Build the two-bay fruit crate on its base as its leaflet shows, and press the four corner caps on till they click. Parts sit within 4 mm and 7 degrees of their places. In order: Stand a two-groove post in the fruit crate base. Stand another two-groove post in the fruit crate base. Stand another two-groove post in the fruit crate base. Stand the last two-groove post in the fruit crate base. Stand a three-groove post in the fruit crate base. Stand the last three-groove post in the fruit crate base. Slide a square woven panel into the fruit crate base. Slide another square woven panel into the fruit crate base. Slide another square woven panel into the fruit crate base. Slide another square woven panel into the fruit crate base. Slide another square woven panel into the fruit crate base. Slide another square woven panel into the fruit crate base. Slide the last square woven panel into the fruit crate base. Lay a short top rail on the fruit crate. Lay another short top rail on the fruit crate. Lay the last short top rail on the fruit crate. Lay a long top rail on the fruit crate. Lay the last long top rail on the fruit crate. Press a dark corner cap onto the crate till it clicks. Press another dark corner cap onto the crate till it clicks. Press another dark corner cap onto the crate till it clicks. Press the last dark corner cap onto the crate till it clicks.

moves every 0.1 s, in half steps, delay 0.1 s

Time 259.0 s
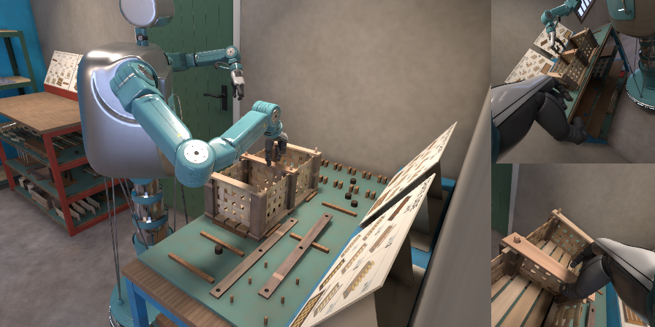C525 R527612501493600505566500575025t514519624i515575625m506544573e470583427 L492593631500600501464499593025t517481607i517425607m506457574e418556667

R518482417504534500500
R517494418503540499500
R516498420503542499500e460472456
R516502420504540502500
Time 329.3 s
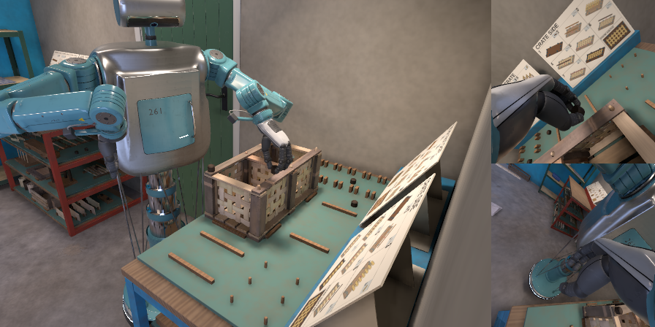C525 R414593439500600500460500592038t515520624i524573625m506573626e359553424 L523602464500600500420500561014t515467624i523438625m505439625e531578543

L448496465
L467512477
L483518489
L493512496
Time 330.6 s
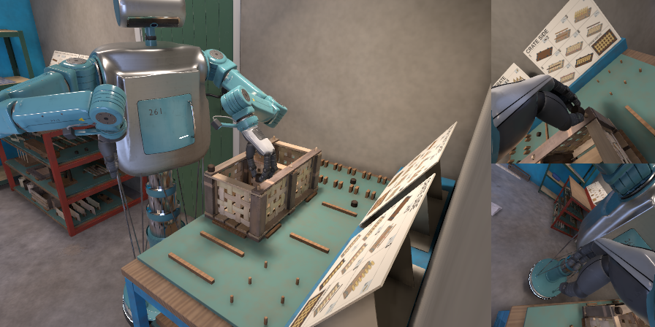C525 R414593439500600500460500592038t515520624i524573625m506573626e359553424 L511604456497600499421499561014t515467624i523438625m505439625e525580533

L500516500500500500500
L500512500t502468485
L500512500
L500512500
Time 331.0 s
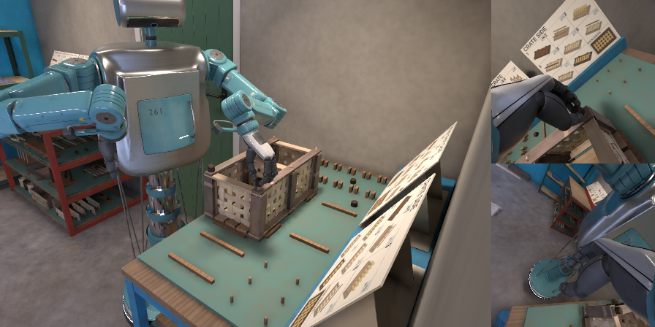C525 R414593439500600500460500592038t515520624i524573625m506573626e359553424 L511608455497600498421499561014t515467624i523438625m505439625e524582535

L500512500
L500508500
L500504500
hold
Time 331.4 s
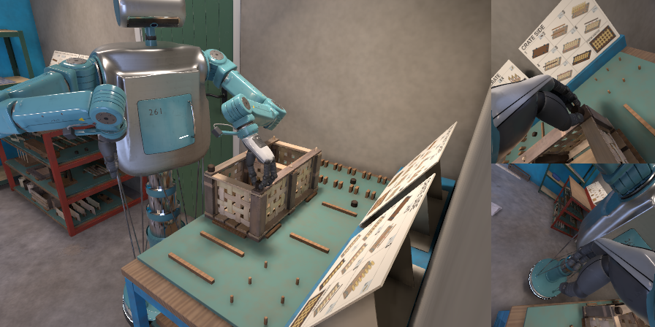C525 R414593439500600500460500592038t515520624i524573625m506573626e359553424 L511610455497600498421499561014t514467624i523439625m505438625e524583535

hold
L502506501
L502510501
L500514500
L500516500
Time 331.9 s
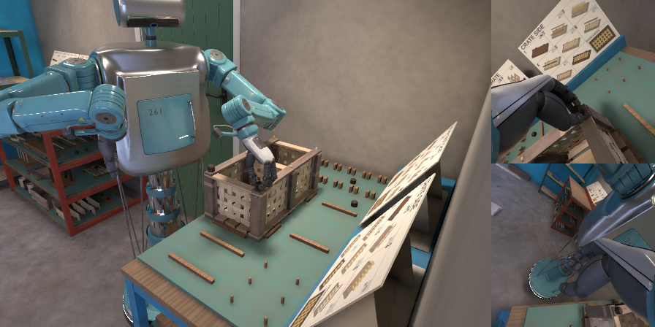C525 R414593439500600500460500592038t515520624i524573625m506573626e359553424 L511611455497600498421499561014t514467624i523439625m505438625e524583535

L500518500
L502518501
L502518501
hold
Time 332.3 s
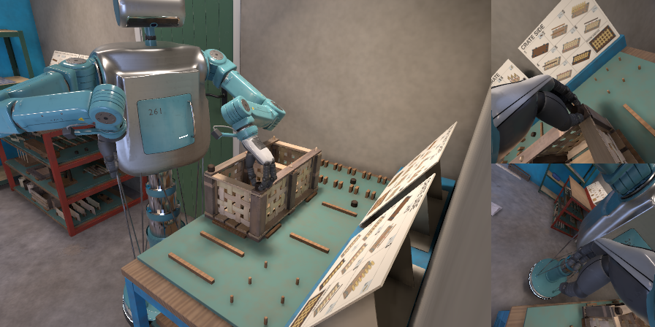C525 R414593439500600500460500592038t515520624i524573625m506573626e359553424 L511612455497600497421499561014t514468624i523439625m505439625e524583536

hold
L502508501
L502500501
L502496501
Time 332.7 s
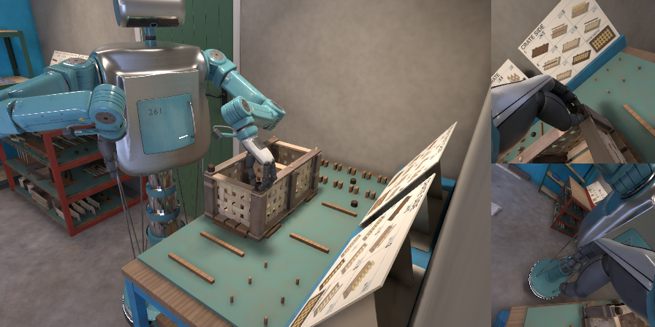C525 R414593439500600500460500592038t515520624i524573625m506573626e359553424 L511612455497600497421500561014t514468624i523440625m505439625e524583535

L502494501
hold
L502494501
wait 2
Lt501483495i499509497m501508497
Lt499500500i500501500m500501500
Lt500501500i500499500m500499500
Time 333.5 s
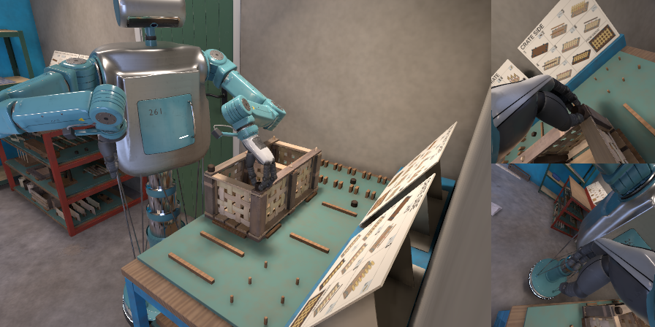C525 R414593439500600500460500592038t515520624i524573625m506573626e359553424 L511611455497600498421499561014t514468624i523439625m505439625e524583535

Lt500501500i499498500m499499500
Lt500501499i499498499m500498499
Lt500502499i500498499m500497499
Lt501506500i500494500m501494500
